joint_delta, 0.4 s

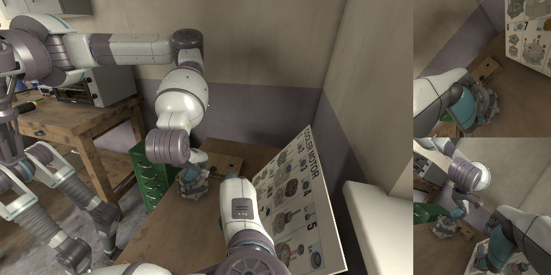R joints 76 30 -42 72 119 -80 -76, 771 -63 169, -9 56 -82, -14 81 57, 19, tips 24 31 133, 25 86 135, 8 54 93. L joints 115 22 -112 103 82 -107 160, 614 80 80, -17 3 -98, -16 -99 0, 0, tips 24 -44 133, 27 -69 135, 9 -54 93. Torso joints 458. Base. Camera 810 -360 535, -27 82 -51, 96 28 -4

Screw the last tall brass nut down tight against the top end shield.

R498500499499500500499500t500499500i500500500m500501500 L536516445590351570306500t501495498i501504498m500500494 T502 B500500500
